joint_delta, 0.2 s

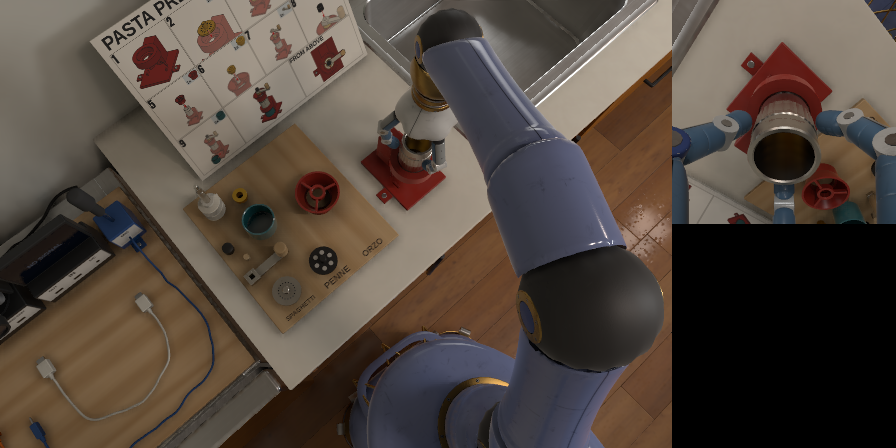R joints 17 19 -7 95 3 66 -132, 480 -173 1044, 1 0 -100, -29 96 0, 57, tips 0 -37 146, 31 18 146, -32 18 147. Torso joints 524. Base. Camera 258 127 1759, 26 -15 -96, -59 -81 -3

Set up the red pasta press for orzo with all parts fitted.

R543500550499484501222499t500501500i500500500m501499500 B500500500
